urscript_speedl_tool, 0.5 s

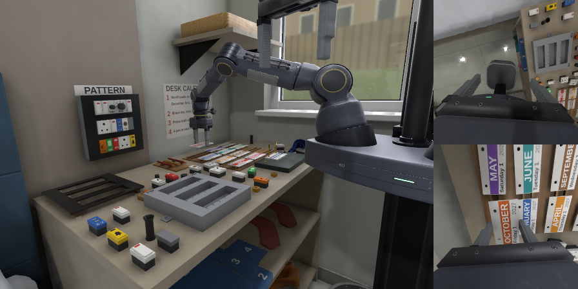R -80 237 1135, 0 100 0, 79 0 -62, 57. L 124 -54 419, 0 100 0, -54 0 84, 110. Base. Camera 1093, -1 21 98, 100 3 0

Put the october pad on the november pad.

speedl(in_tool([0.081, 0.221, -0.042, 0.01, 0.00, 0.00]), a=5) # right
rq_move(134) # right
speedl(in_tool([0.000, -0.001, 0.000, 0.00, 0.00, 0.00]), a=5) # left
rq_move(0) # left
set_base([0.000, 0.000, 0.000])
